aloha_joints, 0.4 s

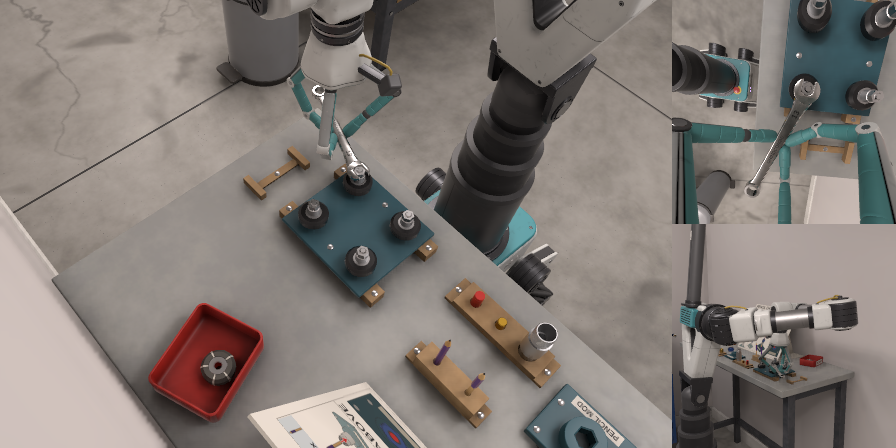R joints 108 44 -99 129 -84 81 -75, 354 -78 29, 0 6 -100, 93 -35 -2, 9, tips 0 -16 168, 5 5 166, -7 6 165. Torso joints 263. Camera 720 312 705, -36 -37 -86, -77 63 6
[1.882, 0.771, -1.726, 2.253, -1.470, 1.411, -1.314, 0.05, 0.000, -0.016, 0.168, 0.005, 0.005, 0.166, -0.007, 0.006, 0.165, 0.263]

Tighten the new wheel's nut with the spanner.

[1.883, 0.791, -1.726, 2.262, -1.470, 1.415, -1.323, 0.00, 0.000, -0.009, 0.164, 0.004, -0.001, 0.164, -0.006, 0.002, 0.164, 0.263]
